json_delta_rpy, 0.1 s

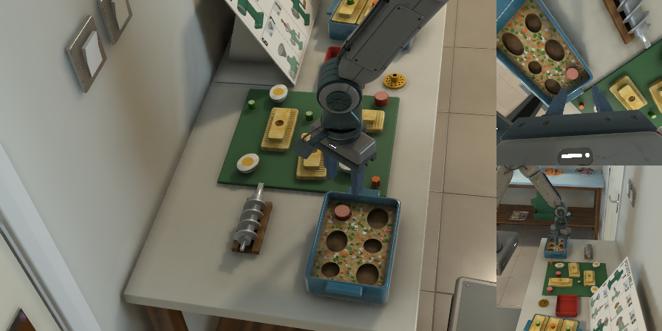R 461 95 95, 0 0 -100, 88 -47 0, 49. Base. Camera 245 924 1047, 30 -63 -72, -94 -31 -13

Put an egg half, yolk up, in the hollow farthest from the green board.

{"arm": {"position": {"x": 0.9, "y": -10.5, "z": 0.1}, "rotation": {"roll": 0.0, "pitch": 0.2, "yaw": -3.9}}}
